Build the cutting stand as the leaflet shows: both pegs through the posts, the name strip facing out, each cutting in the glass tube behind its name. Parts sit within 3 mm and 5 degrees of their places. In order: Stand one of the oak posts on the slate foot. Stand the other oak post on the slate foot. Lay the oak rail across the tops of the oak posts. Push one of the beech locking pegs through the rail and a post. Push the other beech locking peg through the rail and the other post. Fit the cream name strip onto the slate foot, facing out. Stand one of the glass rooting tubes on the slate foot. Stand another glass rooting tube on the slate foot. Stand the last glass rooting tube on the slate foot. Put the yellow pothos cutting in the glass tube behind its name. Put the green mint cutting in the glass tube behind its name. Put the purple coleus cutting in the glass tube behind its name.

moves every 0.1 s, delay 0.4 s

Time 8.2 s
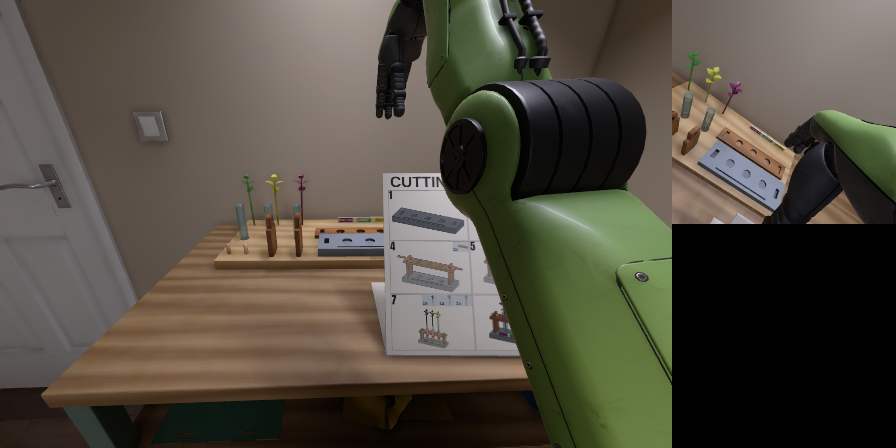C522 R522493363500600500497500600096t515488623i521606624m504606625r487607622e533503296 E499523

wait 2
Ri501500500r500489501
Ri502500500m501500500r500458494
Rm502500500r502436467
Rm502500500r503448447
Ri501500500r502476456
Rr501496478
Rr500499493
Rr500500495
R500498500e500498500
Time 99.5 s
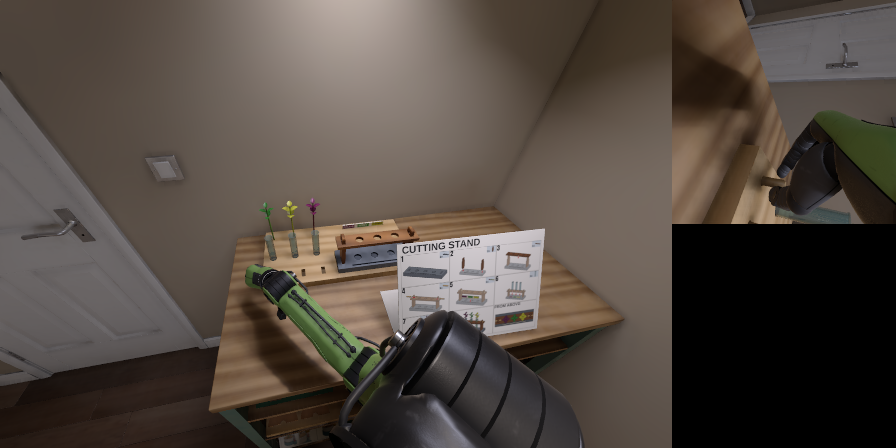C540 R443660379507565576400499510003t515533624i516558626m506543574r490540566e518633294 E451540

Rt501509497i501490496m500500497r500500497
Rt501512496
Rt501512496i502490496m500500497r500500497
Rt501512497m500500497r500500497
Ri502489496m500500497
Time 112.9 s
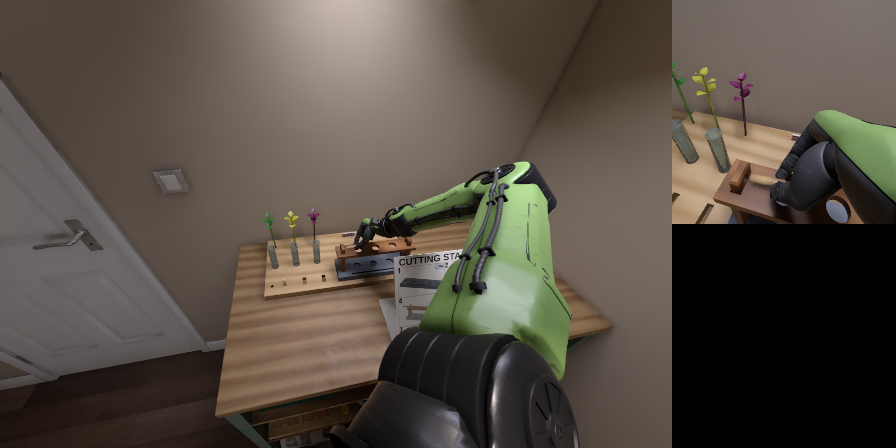C540 R518646400453588490487505599000t515535624i516555626m506545563r490543556e573554335 E451540

hold
Ri502489496
hold
R500501499501501498500
R499502499502502497500
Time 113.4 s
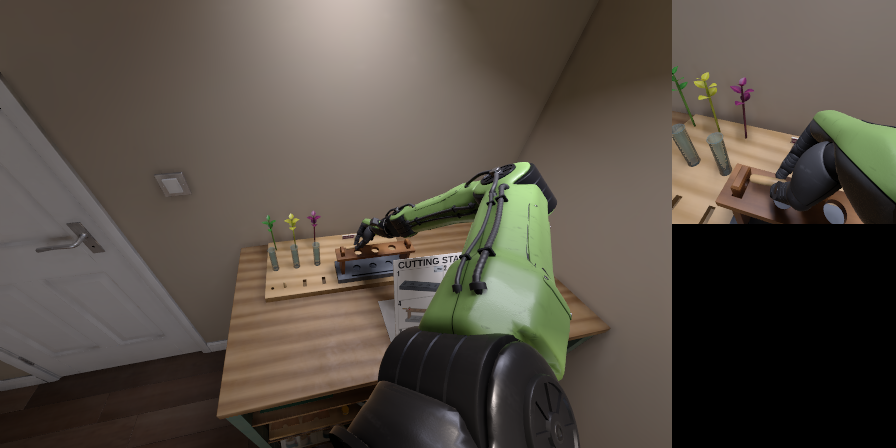C540 R518646399453588490487505599000t515535624i516555626m506545563r490543556e573554335 E451540

R498504498503502495500
R498505498504503493500
R499504498504503493500
R499502498504503495500
hold
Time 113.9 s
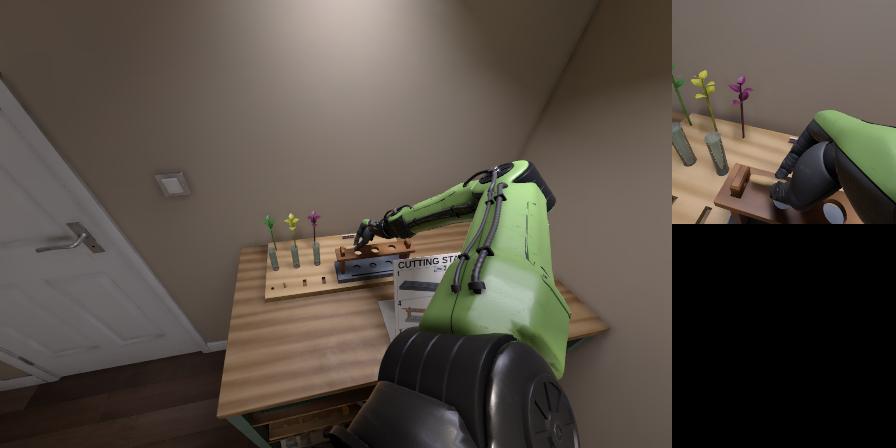C540 R518648399458590494490502599000t515535624i516555626m506545563r490543556e572553335 E451540

hold
hold
hold
R499500500499500499500
R498501500499500498500
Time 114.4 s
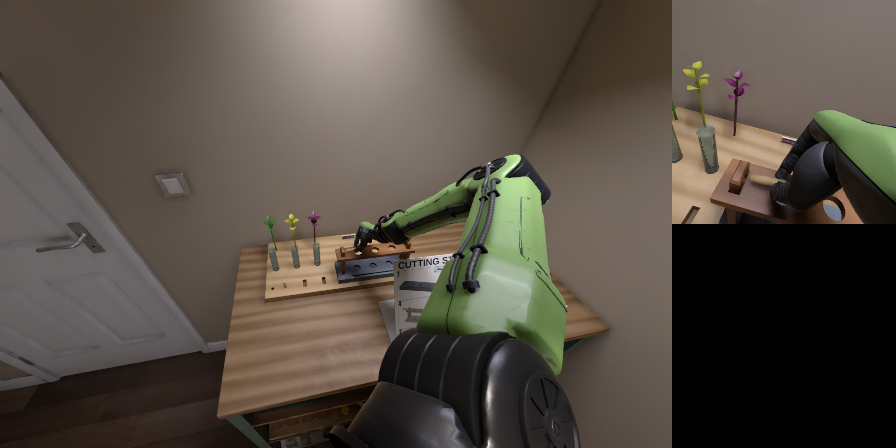C540 R518649399463593499494498600000t515535624i516555626m506545563r490543556e570552337 E451540

R497501500499500498500
R497501499
R498501499499501499500
R498501499499501498500
R497501499499500498500
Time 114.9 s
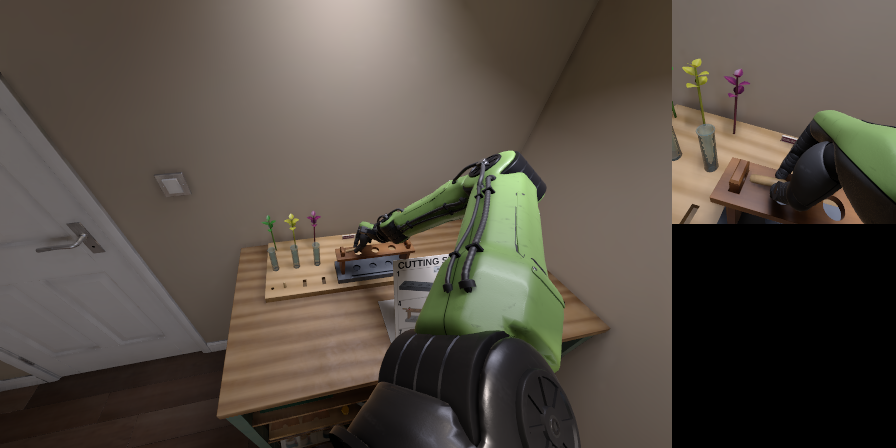C540 R518649399465594498494500600000t515535624i516555626m506545563r490543556e568550338 E451540

R496500499499500499500
R496500499499500499500
R496500499499500499500
R497500499
R498500498
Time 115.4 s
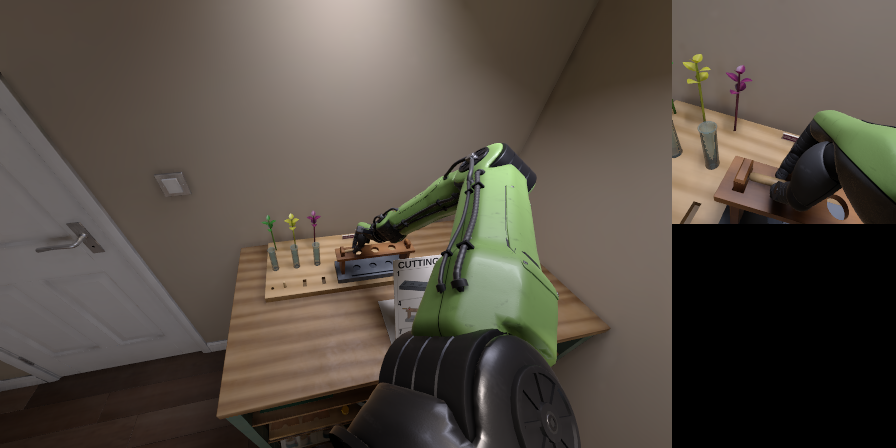C540 R517650399467594497494501600000t516535624i516555626m506545563r490543556e564548340 E451540

R498500499
hold
R498499501
R498499502499501499500
R498500502
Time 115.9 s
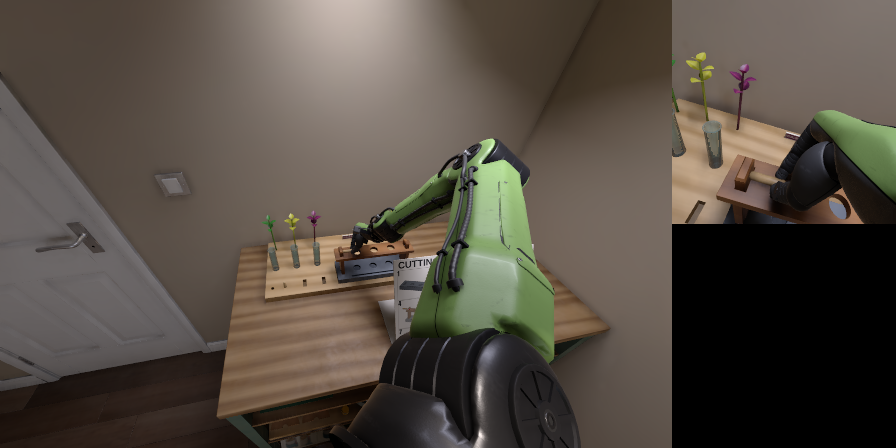C540 R515650398467594496494502600000t516535624i516555626m506545563r490543556e562547341 E451540

R498500500
R498500499
R499500499
R499500499
hold
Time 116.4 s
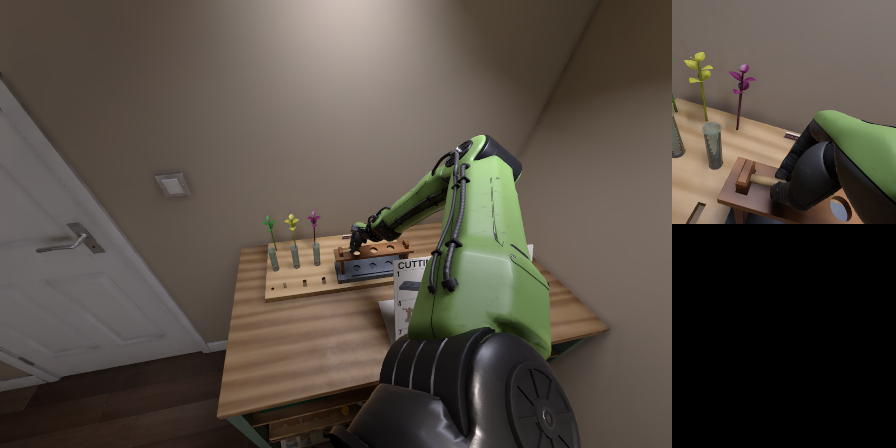C540 R514650399468595495495503600000t515535624i516555626m506545563r490543556e559546342 E451540

hold
hold
R500500499
R500501498
hold
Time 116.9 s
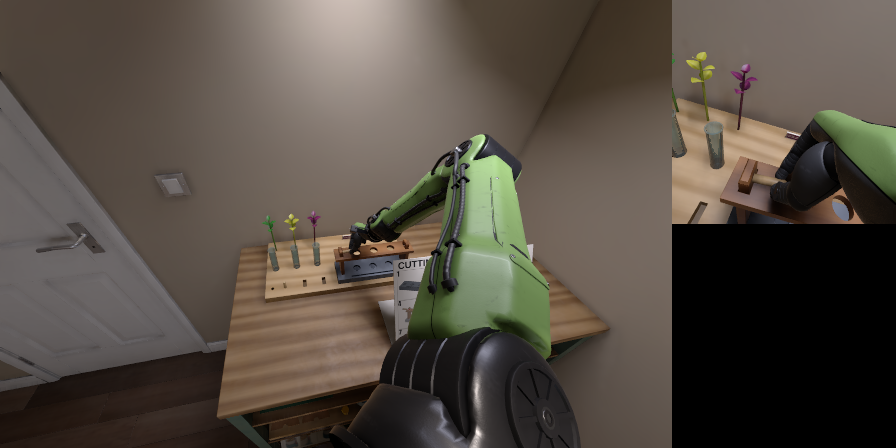C540 R514650398468595495495503600000t515535624i516555626m506545563r490543556e559546342 E451540

hold
R499500502
R499499504
R499499503500500499500
hold
R500500499500500500500
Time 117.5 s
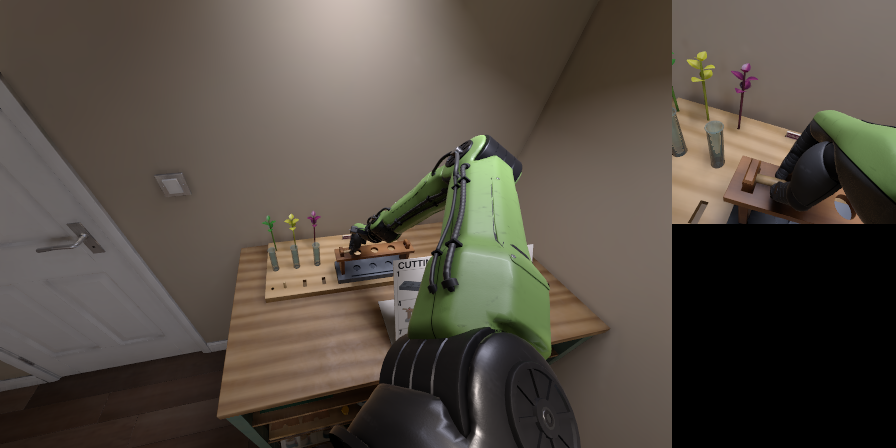C540 R514650398468595495495503600000t515535624i516555626m506545563r490543556e559546342 E451540

R501500498
R501500498
hold
hold
Rt501508497i501492497
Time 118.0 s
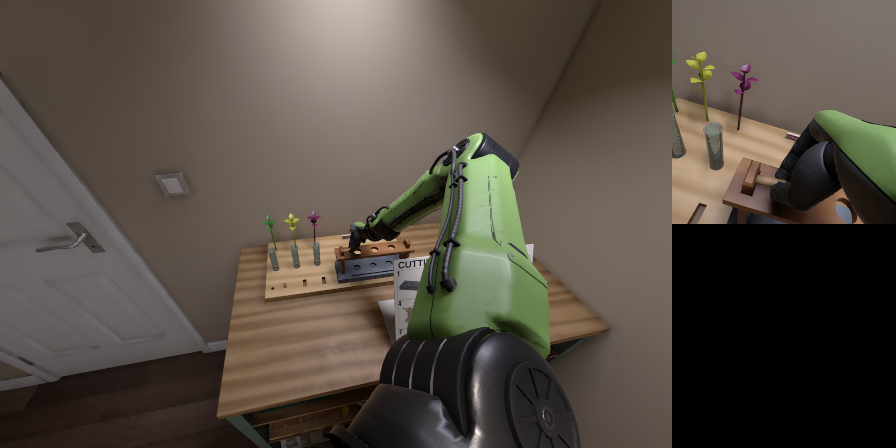C540 R514650399469595495495503600000t515535624i516555626m506545563r490543556e559546342 E451540

Rt500503499i500497499
Rt500499500i500501500
Rt500498500i500502500
Rt501497500i500503500
Rt501496500i500504500
Rt500496500i499507500m500501503r500498504
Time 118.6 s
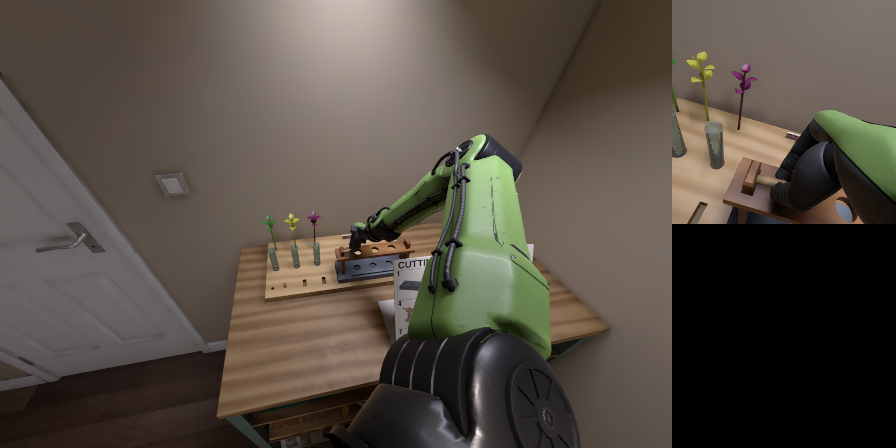C540 R514650398468595495495503600000t515535624i516555626m506545563r490543556e559546342 E451540

Rt500499500i499505500m500499504r500497506
Rt500501500m500499508r500497507
Rm500500505r500499506
R500499500500500500500m500501504
R503499500500500501500m500500502
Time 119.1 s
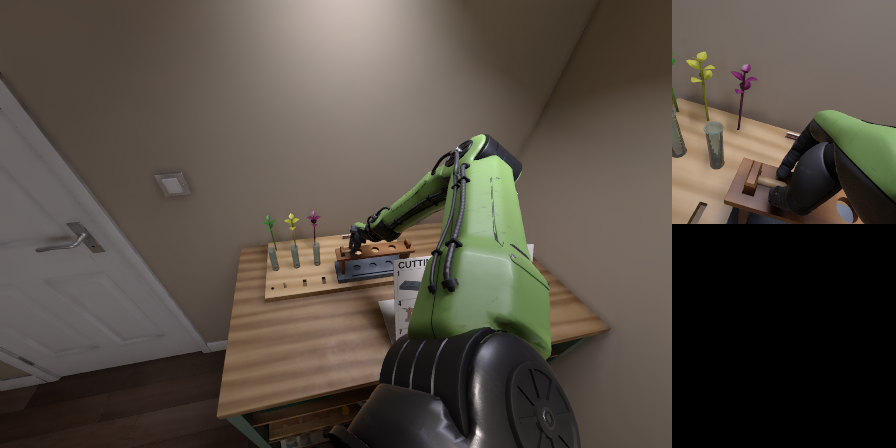C540 R514650398468595495495503600008t515530624i516561626m507545564r490542558e559546342 E451540

R506499501499500502500m500500502r500500501
R508499501499499503500m500500502
R508498501m500500502
R508499501500499503500
R507499502500499503500
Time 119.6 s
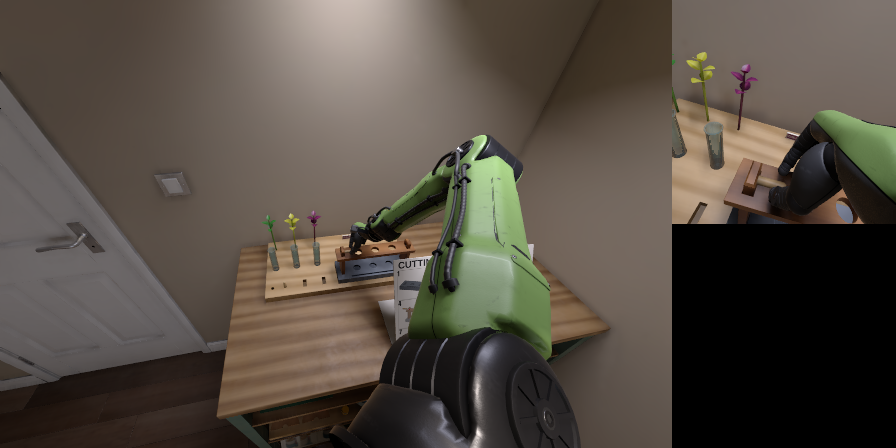C540 R515650398468594495495503600007t515531624i515563626m507544571r490540565e561547341 E451540

R507501501499500503500m500500501
R507500500499500503500
R506500500500499503500
R505500499500499502500
R503500499
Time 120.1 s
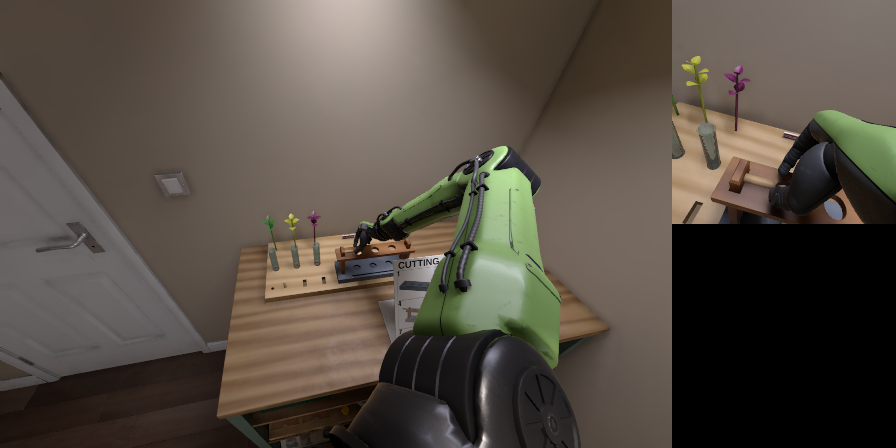C540 R519649399463593494493504600007t515531624i515563626m507544573r490540566e567550338 E451540

R501500499500500501500
hold
Rt500505500i501493500
hold
Rt500505500i501492500
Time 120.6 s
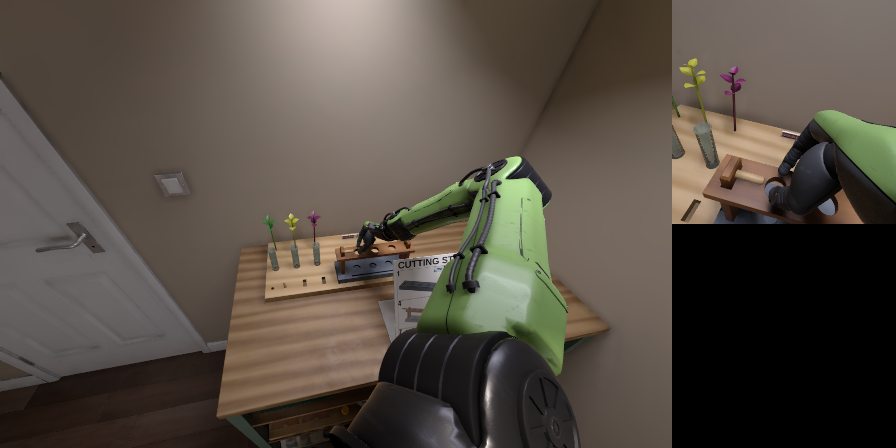C540 R521650399460591493492504600007t515531624i515563626m507544574r490540566e571553336 E451540

Rt500505500i501492499
Rt500505500
Rt500505500
Rt500505500
Rt500504499i501496499m500500499r500500499
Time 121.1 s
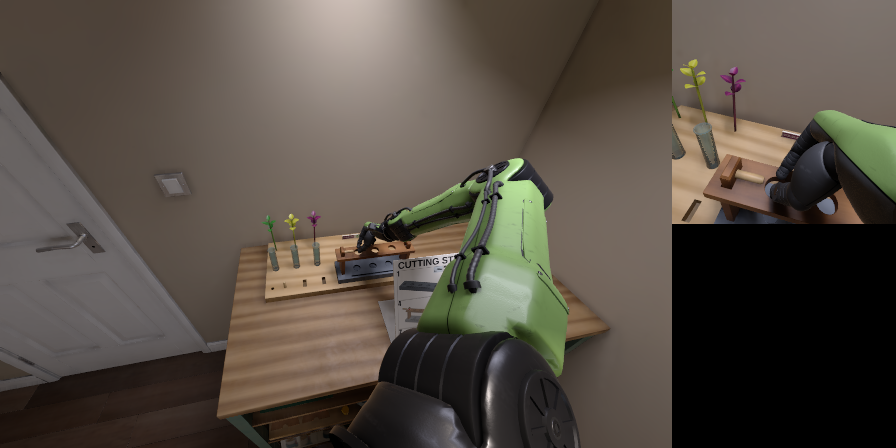C540 R521650399459591493492504600000t515536625i516556626m507544574r490540566e571553336 E451540

Rm500500498r500501498
Rm500500497
Rr500501498
Rt500504499i500496499
Rm500500499r500500499
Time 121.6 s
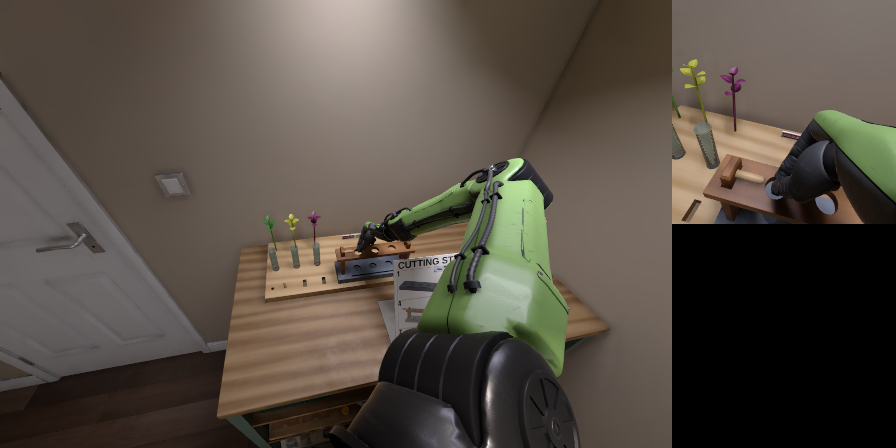C540 R521650399459591493492504600000t515540625i517551626m507544572r490541564e571553336 E451540

R498500500500500499500
R496500500500500498500
R495499500500500498500
R495499500500501498500
R495499500500501498500
R495500499500500498500
R495500499500500498500t500503499i501497499
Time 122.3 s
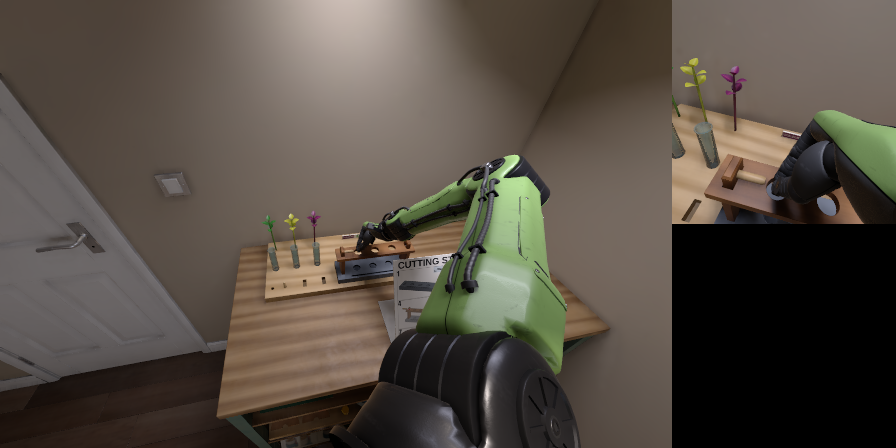C540 R520649399461592493492504600000t515540625i517551626m507544571r490541563e569551337 E451540

R495500499
R494499499500500498500
R494499499
R494500499
R494500499500500499500
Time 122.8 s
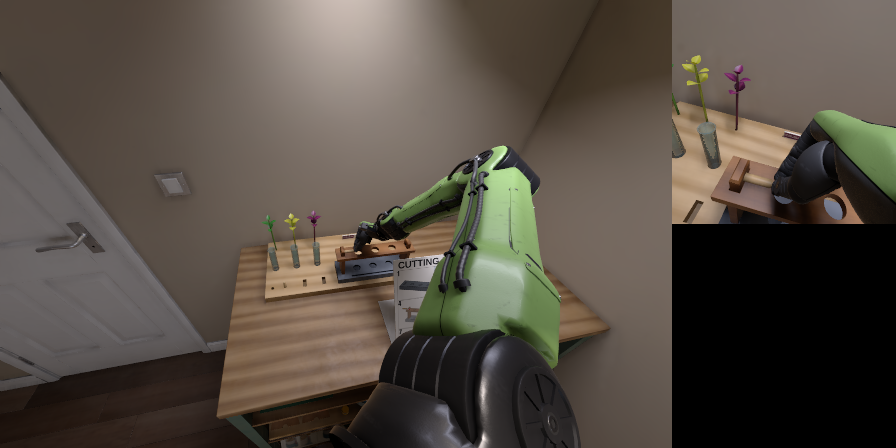C540 R517649399464593493493505600000t515540625i517552626m507544571r490541563e565549339 E451540

R496500499t500504499i500496499
R498499499499501499500
hold
hold
hold
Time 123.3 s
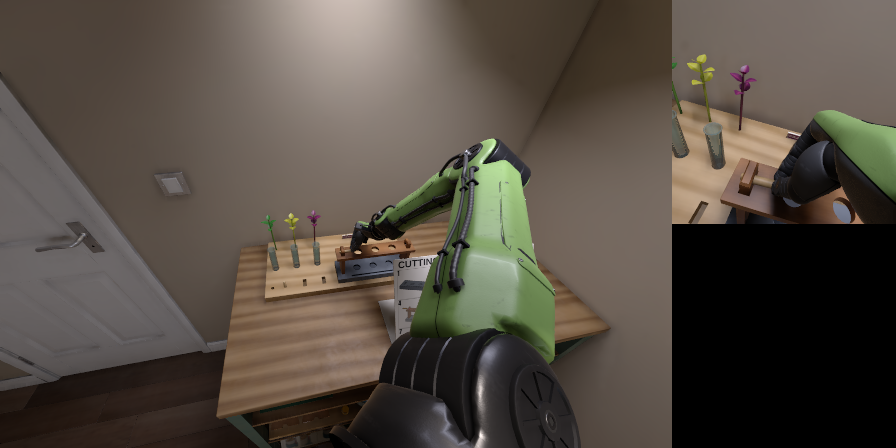C540 R515649399466594493493505600000t515540625i517552626m507544571r490541563e562547341 E451540

hold
hold
R500500500
hold
R500500500
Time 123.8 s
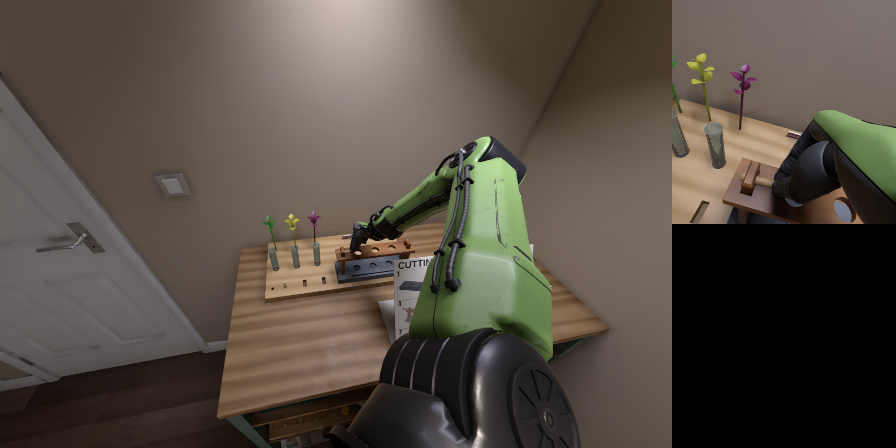C540 R515650398466594493494506600000t515540625i517551626m507544571r490541563e561546341 E451540

hold
hold
hold
hold
Rt500503499
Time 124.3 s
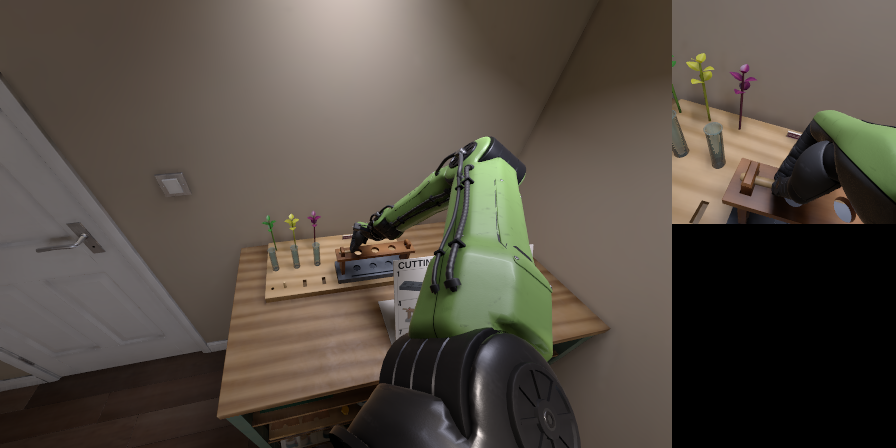C540 R515650398466594493494506600000t515540625i517551626m507544571r490541563e561546341 E451540

hold
hold
hold
R498500499
R497500499
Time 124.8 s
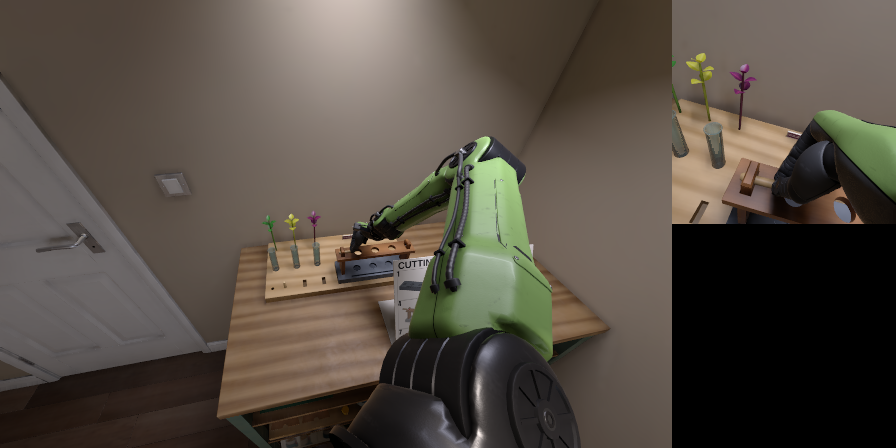C540 R515650398466594493494506600000t515539625i517551626m507544571r490541563e561546341 E451540

R497500499
R497500499501499499500
Rt500504499
R498500500500500500500
R499500500
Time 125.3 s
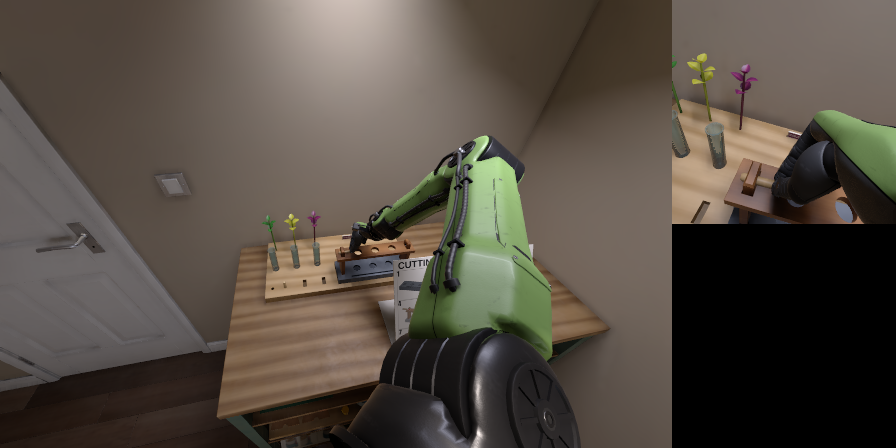C540 R514650398466594493494506600000t515539625i517551626m507544571r490541563e560546342 E451540

hold
hold
R503498500501499502500
R505497501501498503500
R507496501501497505500
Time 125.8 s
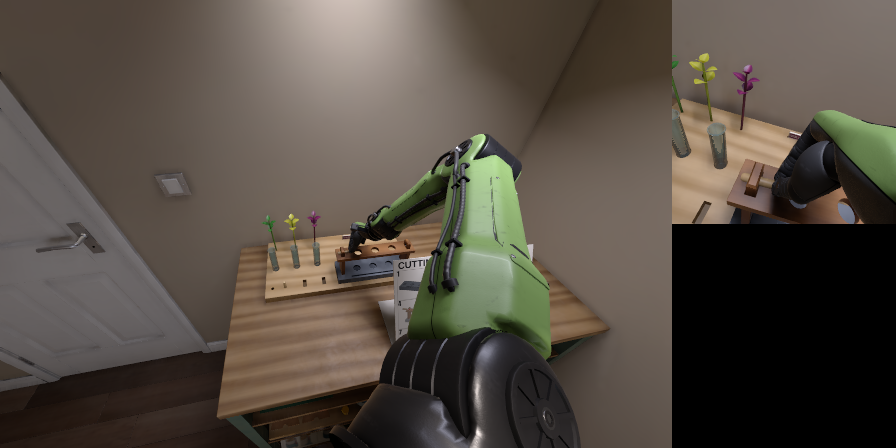C540 R513650398467594493494505600000t515540625i517551626m507544571r490541563e559546342 E451540

R507496501500497506500
R507496501499496505500
R505496502497496504500
R504496502496496503500
R504496501496496503500
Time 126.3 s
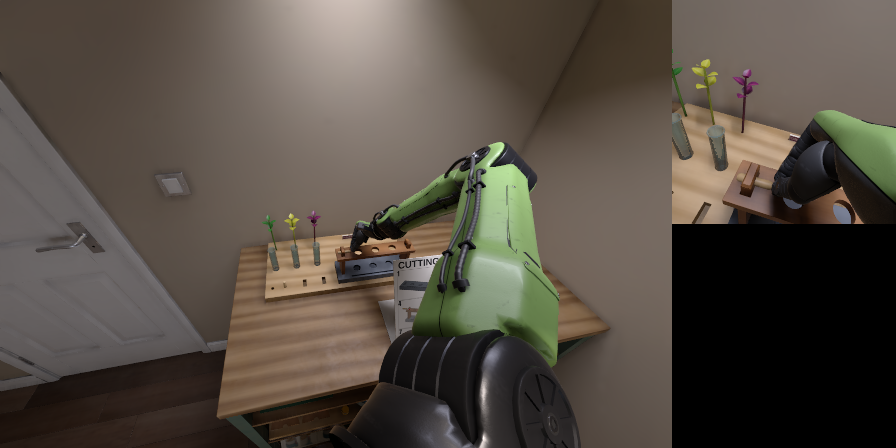C540 R516648399461592493490504599000t515540625i517551626m507544571r490541563e567549338 E451540

R502494501499495503500t501500499i500501500
R499492502504494502500t500492500i499510501m500499502r500499502
R493490505512493501500t500487500i498517501m499499504r500499503
R489488507518493499500t500488500i498518501
R487488508522493497500i498515500r500500502
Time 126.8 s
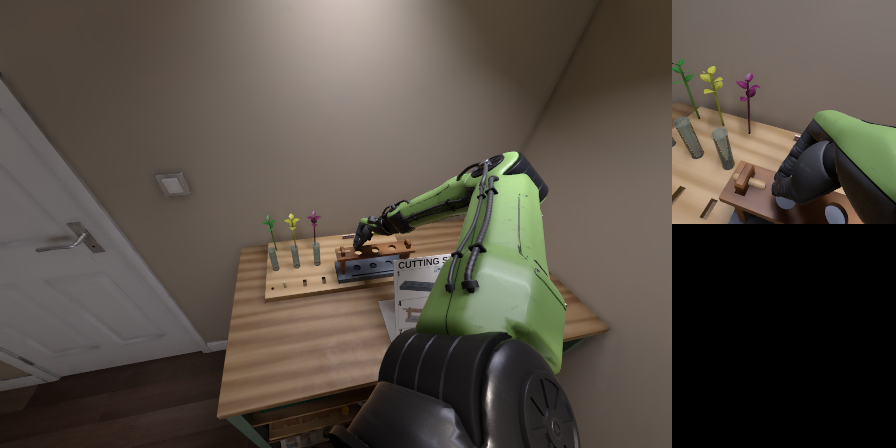C540 R518645399457589485481508598000t515539625i517551626m507544571r490541563e570551337 E451540

R486489508524494495500i500505498
R485490507523496494500
R484492505521497493500
R483494502519497492500
R482497500518497492500
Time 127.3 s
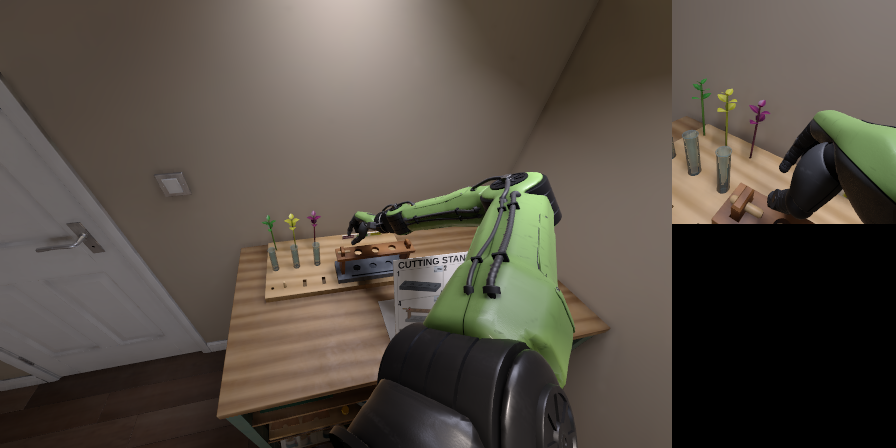C540 R513640404461592509469478592015t515526625i515570627m506543575r490540566e577560331 E451540

R480499498516497491500
R478501495514498490500
R476503493513497489500
R475505492511496489500
R474507491510495488500
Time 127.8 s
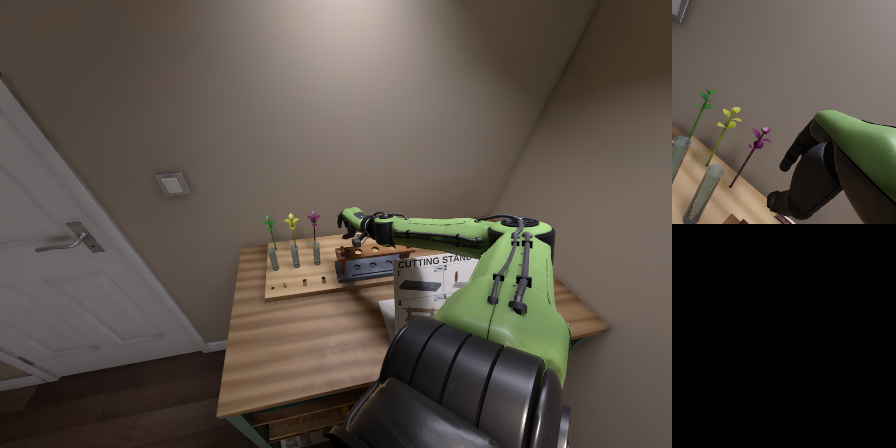C540 R503636406474588540457452577015t515526625i515568625m506543575r490540566e580579324 E451540

R473508489509494487500
R472509487509493486500
R471509486509492486500
R471511485508491485500
R472512485508490485500
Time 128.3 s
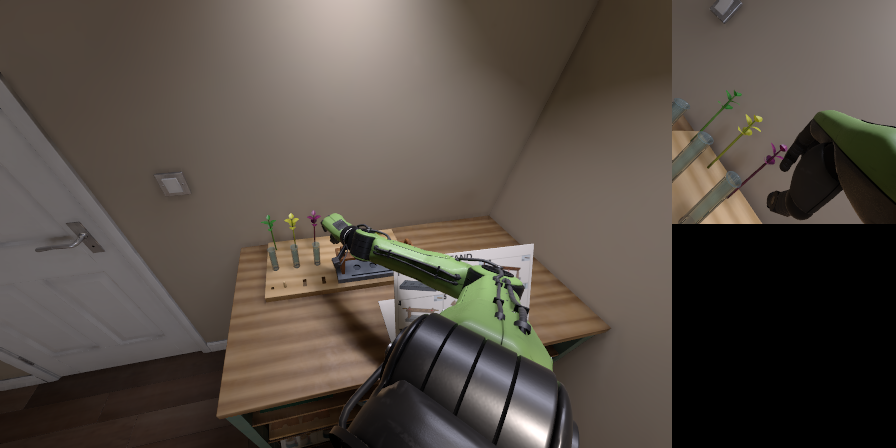C540 R491639402488583554443450565015t515526625i515568625m506543575r490540566e570602317 E451540

R473514484509489484500
R474515483509488484500
R475517482509488484500
R475517482510487484500
R476519482510487484500
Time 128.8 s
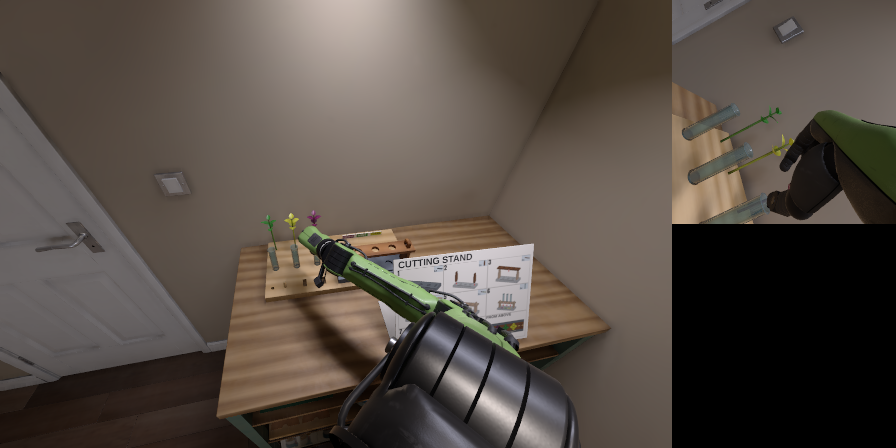C540 R475645394500575567419461544015t515526625i515568625m506543575r490540566e555619309 E451540

R477521482511487483500
R479524482512486483500
R480526482512487485500
R483528484510488487500
R485527488508491490500
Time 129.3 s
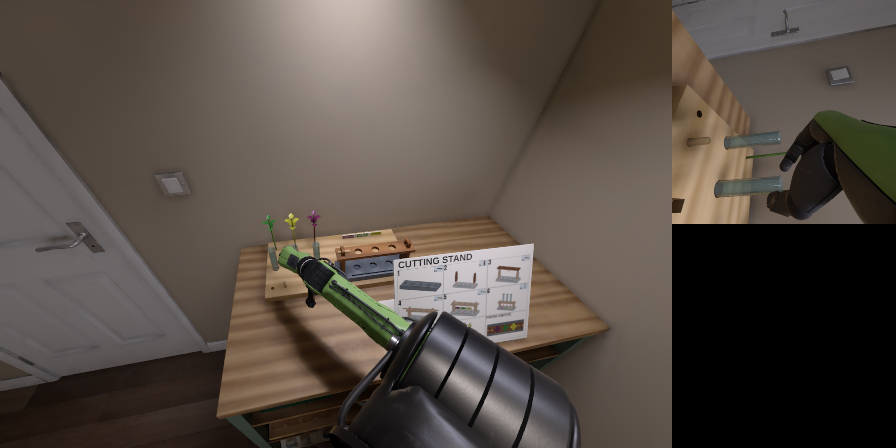C540 R464653387504562578404480520015t515526625i515568625m506543575r490540566e542629299 E451540

R489523492505494494500
R493518495503497497500
R497510498
hold
hold
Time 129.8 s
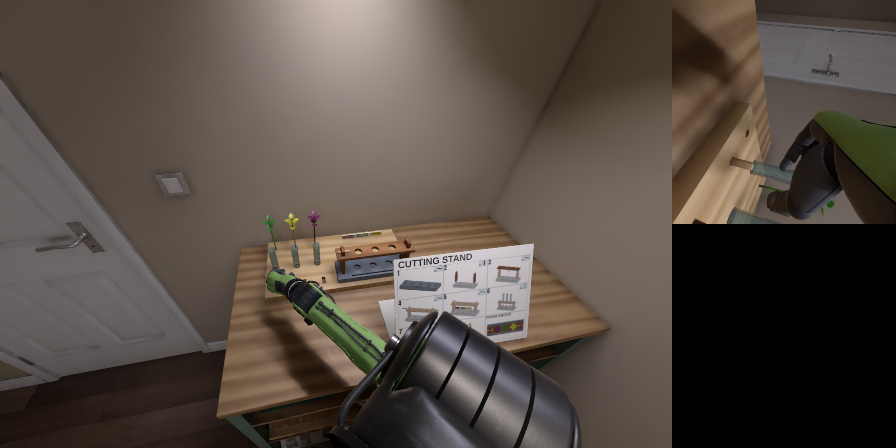C540 R456666381500547588400499500015t515526625i515568625m506543575r490540566e533634291 E451540

hold
R499503498500500501500
R498506498
R499510499
R499510500
R500511500500500500500
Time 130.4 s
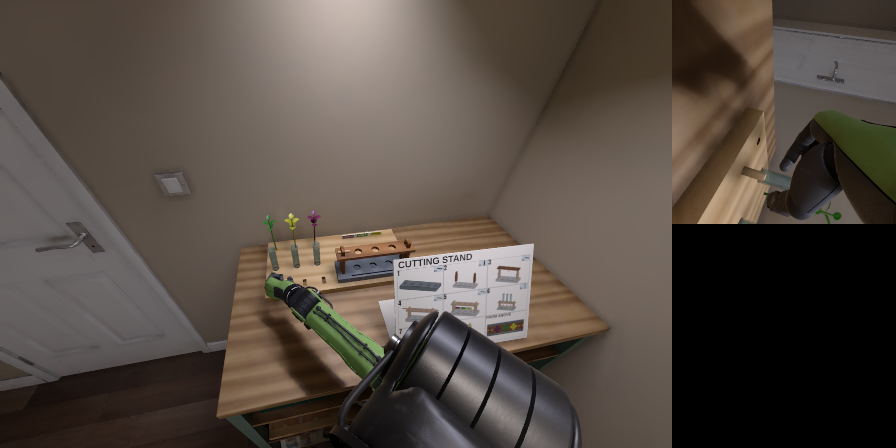C540 R454670380499546589400500499015t515526625i515568625m506543575r490540566e531634290 E451540

R500509500
hold
hold
R500500499
Rt500507500i500497501
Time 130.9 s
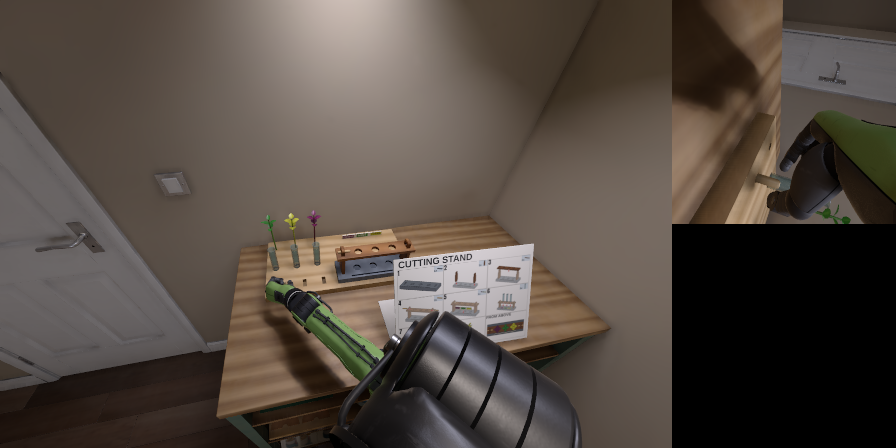C540 R454675380498547588400499498015t515526625i515568625m506543575r490540566e530634289 E451540

hold
Rt500507500i500496500
Rt500506500i500493500
Rt500505500i500493500
Rt500505500i500494500
Rt500505500i501493500
